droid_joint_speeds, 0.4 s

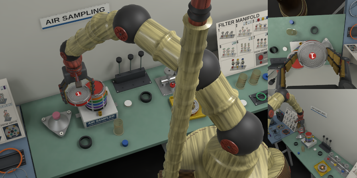R joints -51 46 24 70 1 39 31, 468 538 232, 0 1 -100, -33 94 1, 106. Torso joints 464. Base. Camera -508 321 1500, 62 -1 -78, -2 -100 1

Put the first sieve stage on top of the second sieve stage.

[0.26, -0.03, -0.05, -0.04, 0.00, 0.11, -0.26, 0.28, 0.000, 0.000, 0.000, 0.000]
